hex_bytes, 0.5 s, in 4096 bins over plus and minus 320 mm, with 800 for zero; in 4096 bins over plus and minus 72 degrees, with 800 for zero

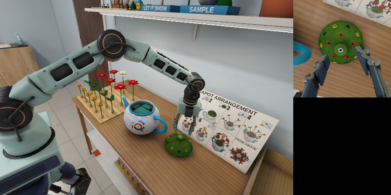R 210 528 527, 0 100 1, 98 0 -21, 64. Base. Camera 666, 2 53 84, 100 -4 0

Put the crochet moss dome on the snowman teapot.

8077EC8EE80080080090F800800800
